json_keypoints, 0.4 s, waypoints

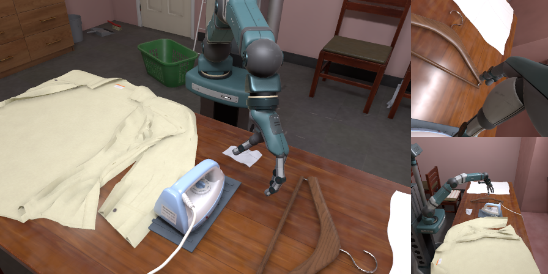R 624 412 188, 20 -32 -93, 37 90 -23, 96, tips 15 -12 123, 21 105 125, 4 107 125. Camera 1136 580 662, -70 -40 -59, -51 86 3
{"arm": {"points": [599.5, 450.6, 299.1, 602.4, 359.7, 201.7, 644.8, 464.3, 174.5], "thumb": [15.3, -12.4, 122.9], "index": [21.2, 104.9, 124.5], "middle": [3.6, 106.5, 124.8]}}

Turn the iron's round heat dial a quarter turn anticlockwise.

{"arm": {"points": [597.5, 453.1, 316.5, 598.3, 364.1, 217.4, 642.4, 468.3, 192.0], "thumb": [15.0, -12.4, 123.3], "index": [21.2, 106.2, 124.4], "middle": [3.7, 105.9, 124.9]}}
